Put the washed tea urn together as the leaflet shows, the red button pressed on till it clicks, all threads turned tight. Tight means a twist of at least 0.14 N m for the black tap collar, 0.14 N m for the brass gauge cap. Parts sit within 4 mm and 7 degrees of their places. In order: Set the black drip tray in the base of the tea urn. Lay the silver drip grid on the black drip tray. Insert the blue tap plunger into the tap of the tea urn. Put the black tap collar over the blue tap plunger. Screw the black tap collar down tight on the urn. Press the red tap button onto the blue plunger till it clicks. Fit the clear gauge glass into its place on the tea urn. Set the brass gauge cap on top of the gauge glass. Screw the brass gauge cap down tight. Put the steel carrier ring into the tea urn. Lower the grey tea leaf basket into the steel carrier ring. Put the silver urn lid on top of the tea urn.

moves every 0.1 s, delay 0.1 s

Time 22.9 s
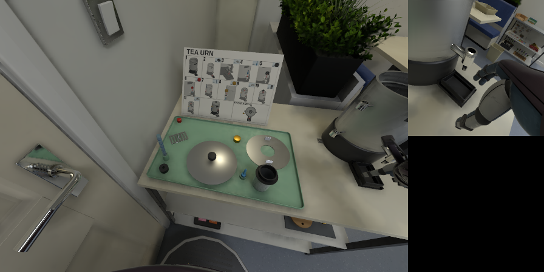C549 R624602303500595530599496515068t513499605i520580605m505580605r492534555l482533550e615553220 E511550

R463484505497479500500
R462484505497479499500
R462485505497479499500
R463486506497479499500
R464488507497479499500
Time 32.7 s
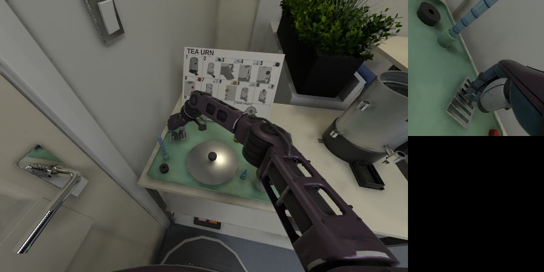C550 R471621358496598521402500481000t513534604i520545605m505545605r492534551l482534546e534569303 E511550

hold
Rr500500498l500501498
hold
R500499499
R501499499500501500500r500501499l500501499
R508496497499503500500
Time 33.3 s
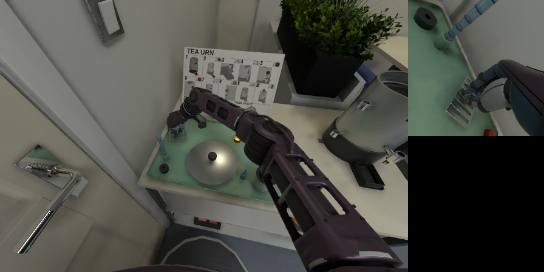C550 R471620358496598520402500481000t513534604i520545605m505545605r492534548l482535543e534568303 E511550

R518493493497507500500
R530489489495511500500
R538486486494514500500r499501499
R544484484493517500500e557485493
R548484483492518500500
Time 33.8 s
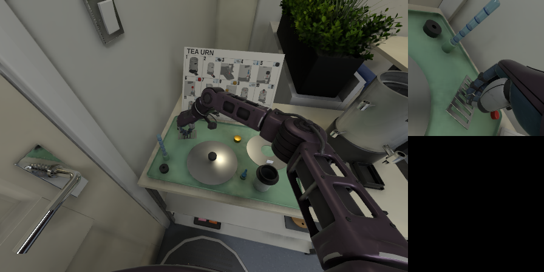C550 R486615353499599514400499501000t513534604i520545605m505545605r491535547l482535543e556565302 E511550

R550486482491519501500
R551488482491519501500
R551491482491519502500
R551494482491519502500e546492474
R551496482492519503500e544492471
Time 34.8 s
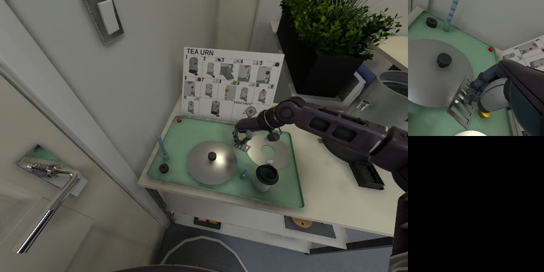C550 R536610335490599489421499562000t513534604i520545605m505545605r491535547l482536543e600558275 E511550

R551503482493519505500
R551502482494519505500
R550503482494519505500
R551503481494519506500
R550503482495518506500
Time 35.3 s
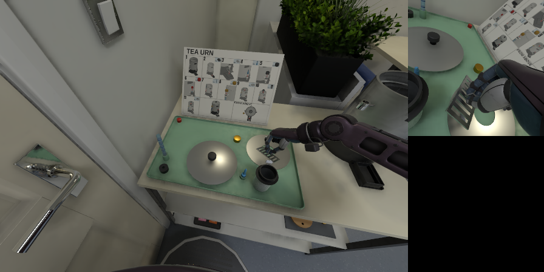C549 R561611326476596484446500584000t513534604i520545605m505545605r491535547l482536543e611559254 E511550

R548502483496517505500
R542502484496516505500
R537502486497514505500
R529501489498511504500
R523501492498509503500
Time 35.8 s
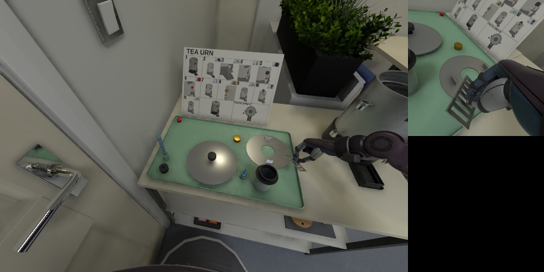C549 R581612318463592487469501595000t513534604i520545605m505545605r491535547l482536543e615558239 E511550

R513500496
R504500498499502500500
hold
hold
hold
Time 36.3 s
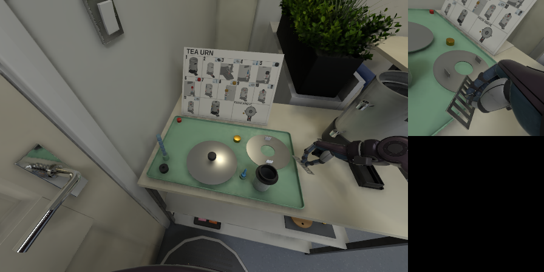C549 R585612317462592487474503596000t513534604i520545605m506545605r491536547l482536543e615558237 E511550

Rm500494497r500501500
hold
R498499501
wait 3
B500499500
B500492500
B500479500
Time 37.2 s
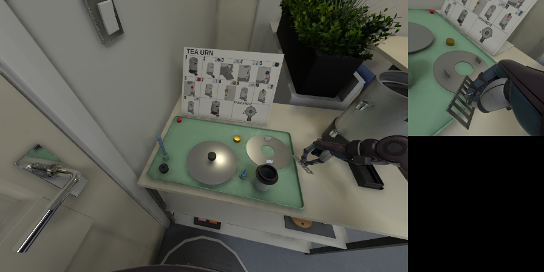C550 R585612317462592487474503596000t513534604i520545605m506545605r491536547l482536543e616558237 E511550

B499465500
R503501499 B499456500
B499451500
B499453500
B499461500
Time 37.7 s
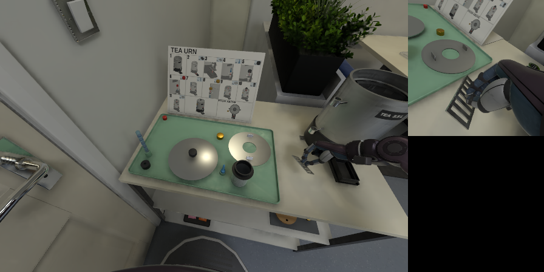C549 R585613318462591487474502596000t513534604i520545605m506545605r491536547l482536543e614558237 E511550

B499473500
B500487500
hold
hold
hold
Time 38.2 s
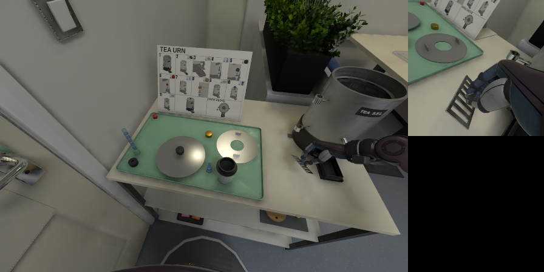C550 R584612318462592487474503596000t513534604i520545605m506545605r491536547l482536543e615558237 E511550

hold
hold
hold
hold
R503499491500502501500
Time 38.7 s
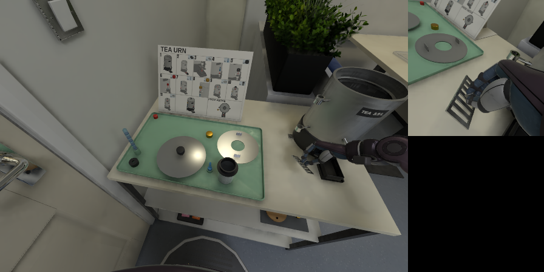C549 R585612318462592487474503596000t513534604i520545605m506545605r491536547l482536543e615558237 E511550

R508499481500504502500
R514498470499507503500
R518497464499510504500
R527496460499513505500
R534496461499515506500
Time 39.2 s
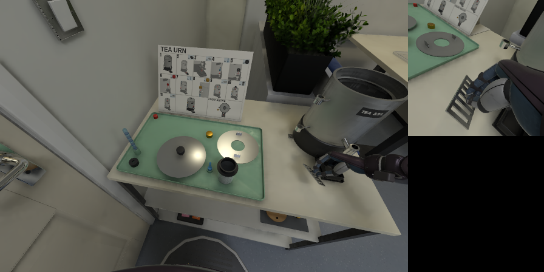C549 R592612304455589492487502599000t513534604i520545605m506545605r491536547l482536543e615554221 E511550

R541495469499516507500
R546495480499517507500
R549496496500517507500
R548497509500516507500
R538500522500513505500
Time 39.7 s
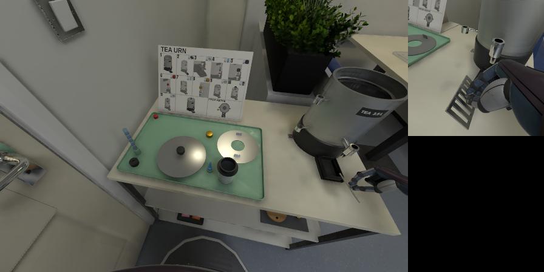C549 R615609297444583506515503599000t513534604i520545605m506545605r491536547l482536543e614551213 E511550

R526504530500508503500
R510507533500504501500
R499508531t501510497m498493496
R494507526
R494505519
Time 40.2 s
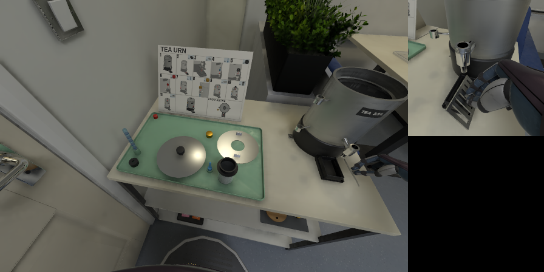C549 R621612311442581510522504597000t513533604i520545605m505544605r491536547l482536543e616556226 E511550

R496502511
Rt501511496m500495497
hold
hold
R497502505502497503500
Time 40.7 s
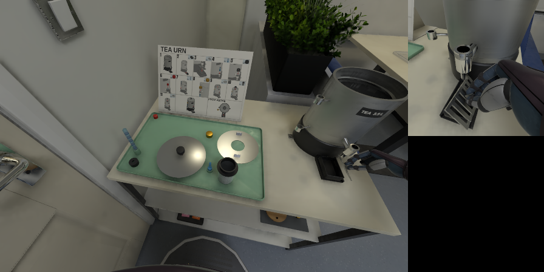C549 R620613314443581511523503597000t513534604i520545605m504544605r491536547l482536543e615557228 E511550

R496505510504495506500t501508497m501496498
R495506512503495505500t500507497i499496498
R497505510
R498504506t500507498m499497499
R499504503i499497499
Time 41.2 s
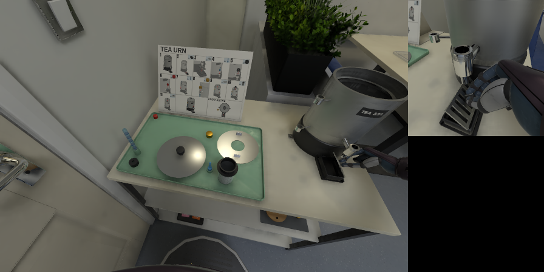C549 R619616318437577510517501599000t513533604i520545605m506545605r491536547l482536543e615561235 E511550

R499503502t500506498r500500501l500499501
R500501501
R502500501
R504500502
R504500502501500500500
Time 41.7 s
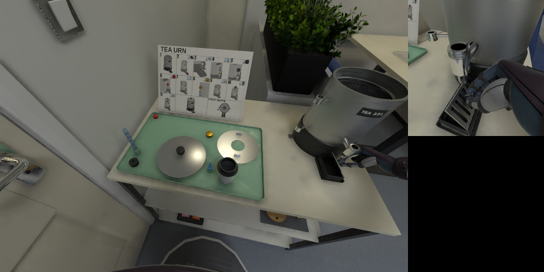C549 R620617319437577510517501599000t513533604i520545605m505545605r491536548l481535544e615562237 E511550

R503501500502500499500
R500502498504500499500
R499503498506500499500
R497503499504500498500
R495503500501500497500
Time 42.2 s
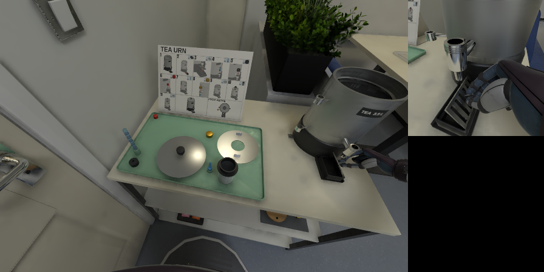C549 R620618319439578515517495598000t513533604i520545605m505544605r491536548l481535544e615563236 E511550

R494503500500500496500
R494503501500500496500
R494503501499500496500
R494504501499500497500
R494504501499500497500
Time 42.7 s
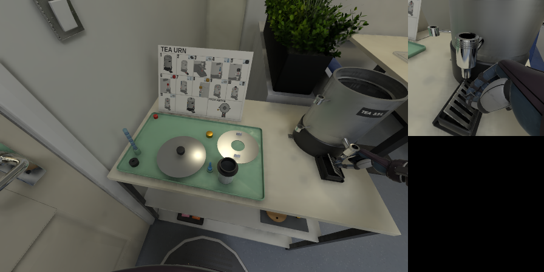C549 R618620319444581514517494598000t513533604i520545605m505544605r491536548l481535544e615562234 E511550

R495504501499500496500
R495504501499500496500
R495505500500500497500
R495504500500500498500
R495502500t499506498i499498499m501499500r500499501l501500501
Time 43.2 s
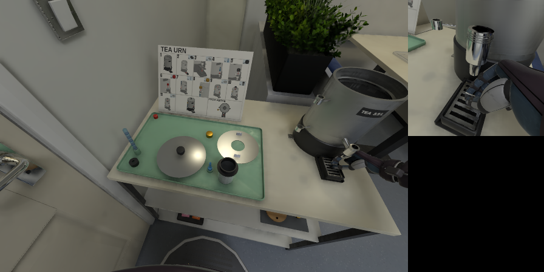C549 R616622320448584514516494598000t513532604i520545605m505544604r491536548l481535544e615562234 E511550

hold
R497501500t499507498
hold
Ri500497499
hold
R499499500500500500500
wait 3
Rt500504499i500498500m500499500
Rt500501500i500499500m500499500
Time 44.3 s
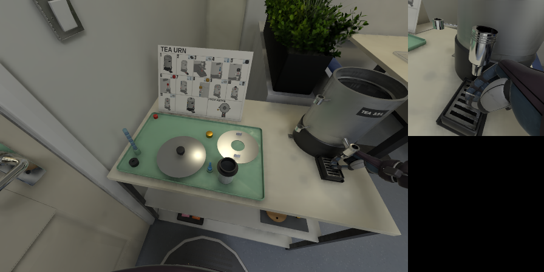C549 R616622320449585514516494598000t513532605i520545605m506545605r491535549l482535545e615561233 E511550

Rt500498500i500502500m500502500
Rt500496500i500504500m500504500
R499500500t500494500i500507500m500508500r500500501l500500501
Rm500509500r500500503l500499502
Rm499508500l500499503
Rr500500503l500499503
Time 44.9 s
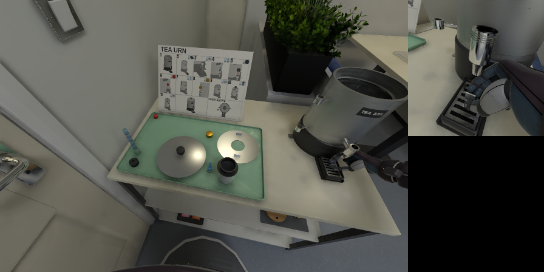C549 R616622319448585513516494598013t513526605i520552605m506553605r492535551l482534546e615561233 E511550

Ri500501500m500500501l501499502
Rm500499501r500500502l501499502
Rm500498501l500500501
Rl500500501
Rr500499501
hold
R503494497
R507487492r500500501
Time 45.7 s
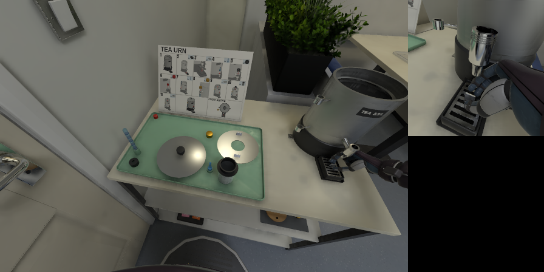C549 R616621319448585513516494599015t513525605i520553605m505553606r492534555l482533550e615561233 E511550

R509483479m500500499
R506485465
R493482461500496499500
R477475466500491499500
R463470476500486498500
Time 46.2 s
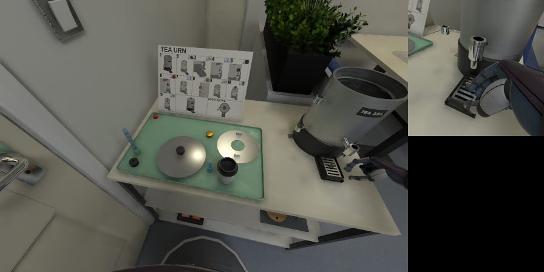C549 R615612305449585511511494599015t513525605i520553605m505553605r492534556l482533550e615554219 E511550

R456468484499483498500
R455473495499481498500
R458481505499481498500
R466495518499483498500
R476507528500487499500
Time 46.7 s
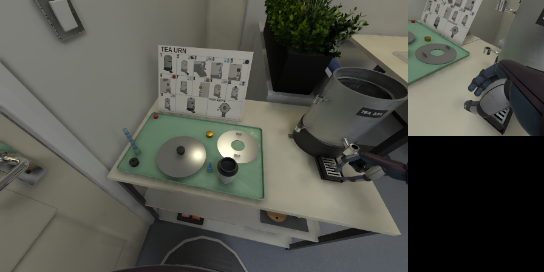C549 R596602303452587495482495598015t513525605i520553605m505553605r492534556l482533550e615552218 E511550

R484512530500491499500
R489512525500494499500
R493507515500496499500
R496503506
hold
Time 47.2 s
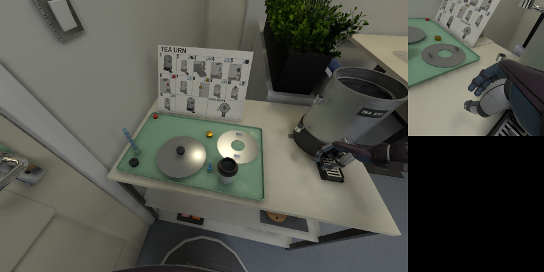C549 R591606313453588490471496596015t513525605i520553605m505553605r492534556l482533550e615558230 E511550

hold
Ri500501501
Rt500494501i500508502m500495497
Rt500481502i498521502m499485484
Rt500471500i497529499m499485471
Rt500471497i494526496m500490466
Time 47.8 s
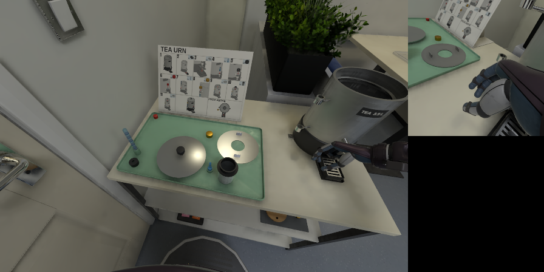C549 R591606313453588490472495596029t513513607i519568608m505542594r492534556l482533550e616558230 E511550

Ri495515496
Ri496506498m501499490
Rm500500496
Rm500501497
hold
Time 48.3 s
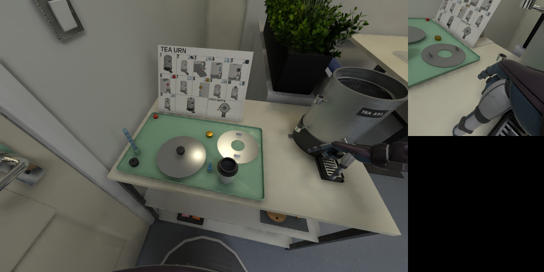C549 R591606313453588490472495596060t513490603i513589604m505537563r492534556l482533550e616558230 E511550

Rm500500499
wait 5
R491496501500497500500t500512501i500487501
R482492502500493499500t500516501i500483501
R472487503500488498500t500514501i500486501
R466485504501485498500t500512500i500487500
R460484505501482498500t500513500i500487500e498500522
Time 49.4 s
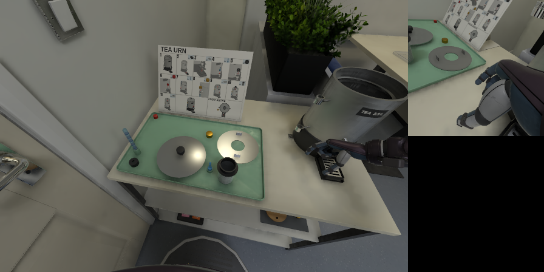C549 R584603313456589485461496592036t513505605i513572605m505537563r492534556l482533550e615558235 E511550

R456485505501481498500t500512500i500489500
R454487506501480497500t500509500i500495500
R454490505501480497500t500500499i500497500
R453493505501480498500t500504499i500492499m500500498r500500498l500501498
R454496505501480498500t500501500i500498500m501500500r500500499l501500500
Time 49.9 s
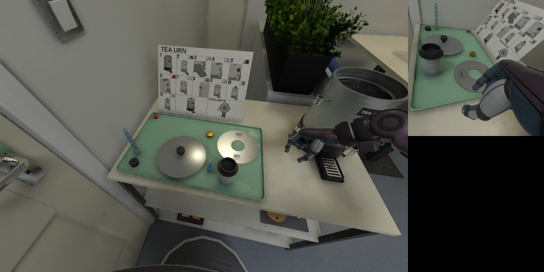C549 R563597316467591474433497574017t513517604i513559605m505536562r492534556l482533550e612560250 E511550

R454499505502480498500t500507499i500495499m500500499r500500499l500500499e486502538
R454502505502480498500t500501500i500503500m500500501r500500501l500500501
R453504504502480498500t500499500l500500501
R453504504502481498500
R454504504502481498500
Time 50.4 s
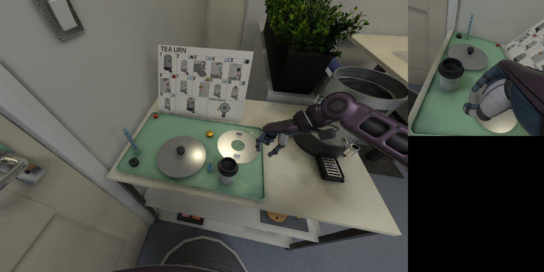C550 R540597318481593467412498547014t513521604i513558605m505536562r492534555l482533550e604562269 E511550

R453504504502480498500
R454504504503480499500e469501536
R454504504503481499500e467494535
R456503503503481499500e466489533
R460503503503483499500e467487529
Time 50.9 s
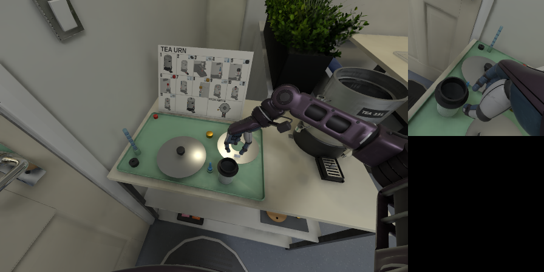C550 R518600320494594467401499514015t513520604i513558605m505536562r492534555l482533550e587561287 E511550

R466505502502486499500e470492523
R473508502502489500500
R482512501501492500500
R491514500501496500500
R497511499
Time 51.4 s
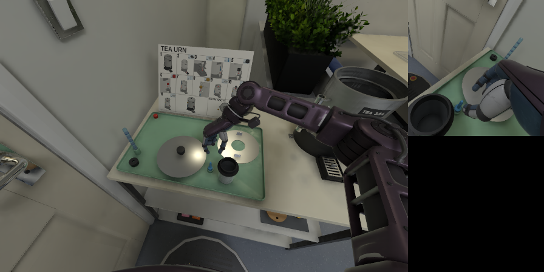C550 R506603322502595469400500494015t513520604i513558605m505536562r492534555l482533550e577561295 E511550

R498505499
hold
hold
hold
R498508497
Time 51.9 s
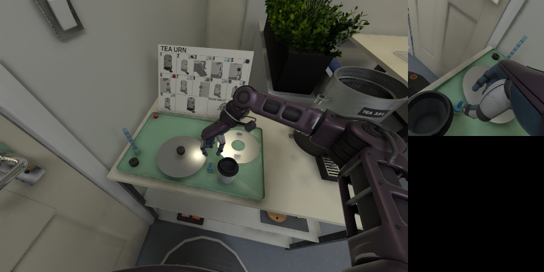C550 R505605322502595469400500493015t513520604i513558605m505536562r492534555l482533550e576561295 E511550

R496517494
R496525494
R497526495
R498521498
R499516499
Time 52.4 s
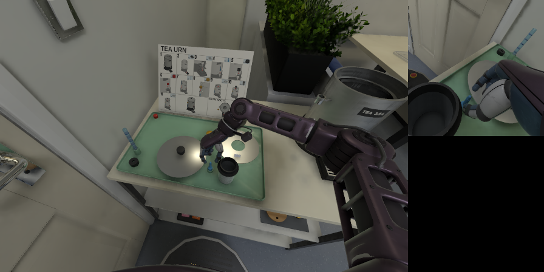C550 R504616320502595469400500493015t513520604i513558605m505536562r492534555l482533550e576568294 E511550

R499509499e499501500
hold
hold
hold
Rt500504500i500496500
hold
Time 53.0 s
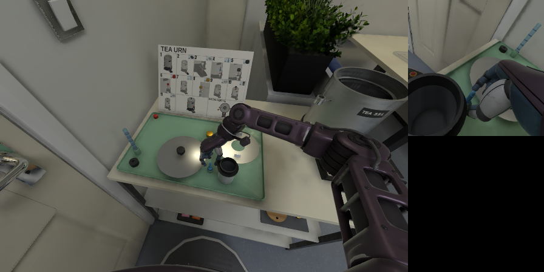C550 R504619320502595469400500493015t513520604i513558605m505536562r492534555l482533550e575568294 E511550

hold
Rt500503500i500496500
Rt500503500i500496500
Ri500496500
Rt500503500i500496500
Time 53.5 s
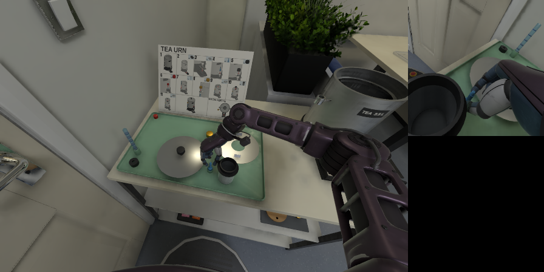C550 R504618320502595469400500493005t513526604i513552605m505536562r492534555l482533550e575568294 E511550

Rt500503500i500496500
Rt500503500i501495500
Rt500503500i501495500
Rt500503500i501495500
Rt500501500i500498499
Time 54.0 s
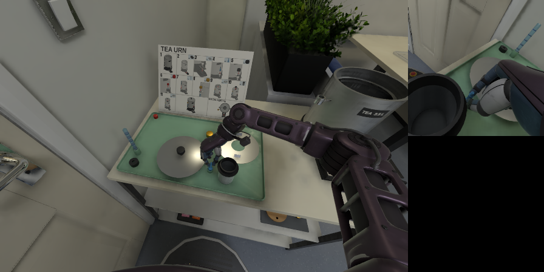C550 R504618320502595469400500493000t513529604i514546606m505536562r492534555l482533550e575568294 E511550

Rt500504499i500495498m500500498r500500498l500500499
Rm500500497l500500498
R499499500t500507498i501494498r500500497
R499495500m500500497l501500498
R499490501r500500498l501501498
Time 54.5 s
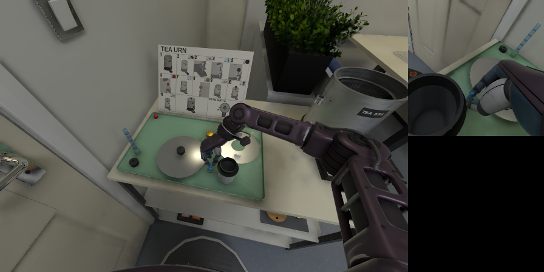C550 R504618320502595469400500493000t513529604i514545605m505536559r492534553l482533548e575568294 E511550

R499486500m500500498r500500498
R499486500t501504499i501495499r500501498
R499491499l500500499
R499496499
hold
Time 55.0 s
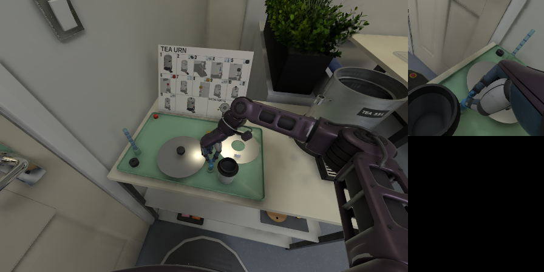C550 R504613320502595469400500493000t513529604i514545606m505536557r492535550l482534546e576566295 E511550

hold
hold
R500490502500501500500
R503480505500503500500
R512476513500508500500
R520479521500513500500
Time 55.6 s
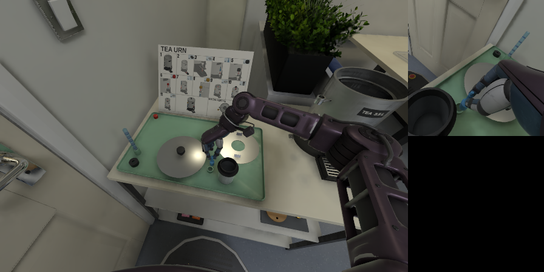C550 R506607322500595469400500498000t513529604i514545606m505536557r492535550l482534546e578563294 E511550

R526483527500518500500
R529484530500520500500e515487492
R531485530500520500500
R531486529500520500500
R530486524500520500500
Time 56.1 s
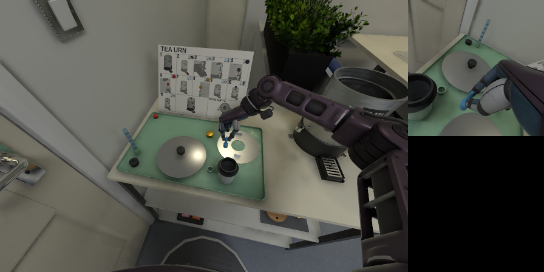C550 R520599337490595470405499530000t513529604i514545606m505536557r492535550l482534546e584557290 E511550

R531486519500521500500
R533486513500521500500
R533486507501520500500
R534486501501520500500
R534486495500520500500e527488472
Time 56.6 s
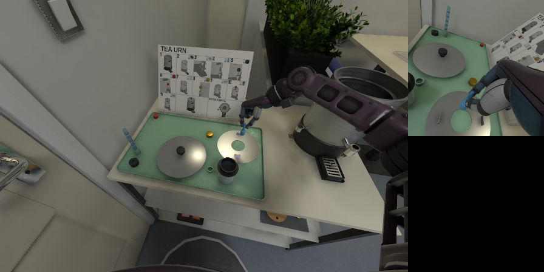C550 R537593343480595476421499562000t513529604i514545606m505536557r492535550l482534546e594554282 E511550

R535486489500520500500t502505499r500500501e527486468
R536486485500520500500
R537486481500520500500
R537485479500521500500
R537486478500520500500
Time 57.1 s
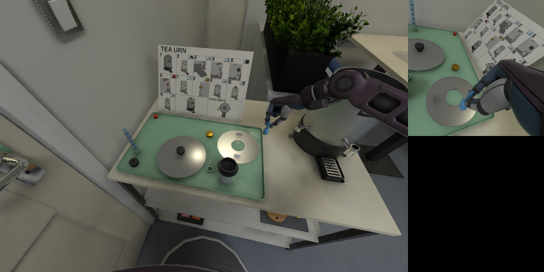C550 R555586336472595485448498585000t514529604i514545606m505536557r492535551l482534546e607549263 E511550

R536485479500520500500
R537486479500520500500i501494498r500500499
R537487480500520500500t501506498
R538488482499520500500m500501499
R537489485499520500500t500504499i500495498
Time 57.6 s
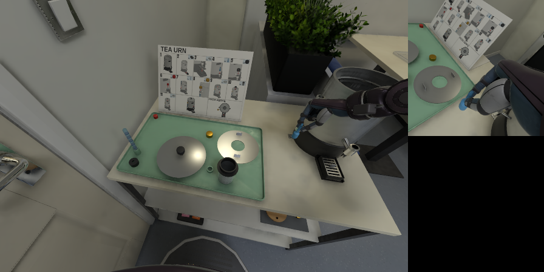C549 R574579327469595495480498598000t514530604i514545606m505537557r492535550l482534546e614547244 E511550

R538490487500521500500
R538491489500520500500m500500501
R539493491500520499500i501496499
R540494493500520499500
R540494495500520500500
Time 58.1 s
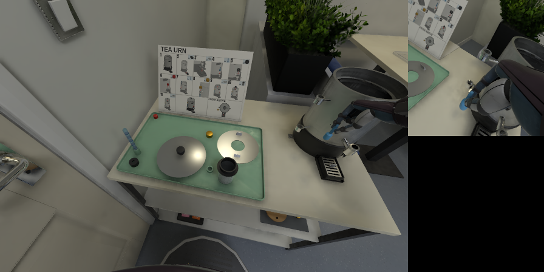C549 R593576322469595507515498599000t513529605i514545606m505537557r492535550l482534546e616548231 E511550

R540495496500520500500
R537496497500519500500
R535497497500518499500
R530499497500516499500
R524503498500513499500
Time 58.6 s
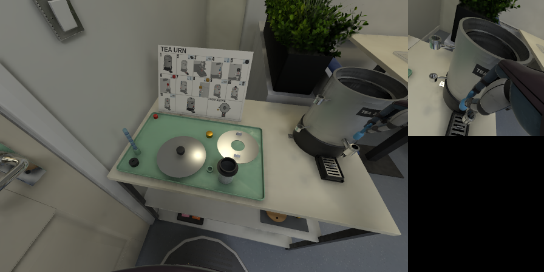C549 R612574321472595516545498589000t513529605i514545606m505537557r492535550l482534546e616549227 E511550

R515509499500508500500
R507513500500504500500
R501510500
hold
hold
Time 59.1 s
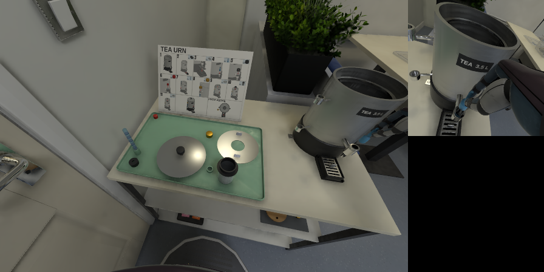C549 R616578320473595518552498586000t513529605i514545606m505537557r492535550l482534546e616550226 E511550

R499499500
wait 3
R499502500
R499504500501500499500
R499505500
R499505500
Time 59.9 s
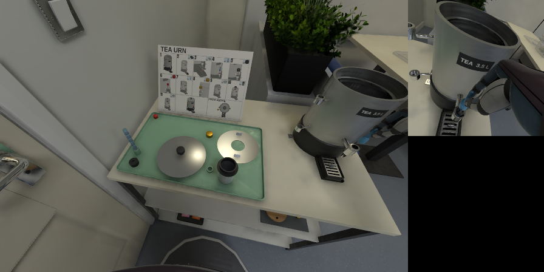C549 R617579320474595519552497586000t513529605i514545606m505537557r492535550l482534546e616550225 E511550

R499506500
R499506500
R499506499
R499505500
R499504500
